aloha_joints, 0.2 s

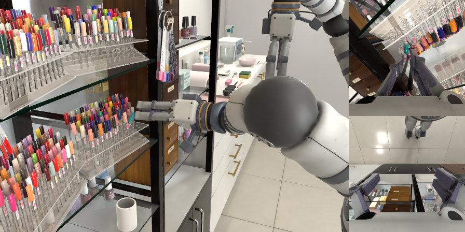R joints 163 26 74 85 -34 -109 61, 269 -114 1190, 0 0 -100, 0 100 0, 120. L joints 139 22 57 114 -154 -68 82, 553 56 1109, 99 -9 -10, 13 83 54, 16. Torso joints 436. Camera 210 710 1368, 36 -87 -34, -93 -38 0
[2.425, 0.392, 1.002, 1.987, -2.684, -1.186, 1.438, 0.13, 2.849, 0.450, 1.295, 1.490, -0.593, -1.898, 1.065, 1.00, 0.436]

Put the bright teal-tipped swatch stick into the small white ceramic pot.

[2.419, 0.390, 1.001, 1.974, -2.685, -1.177, 1.438, 0.13, 2.849, 0.450, 1.295, 1.490, -0.593, -1.898, 1.065, 1.00, 0.436]
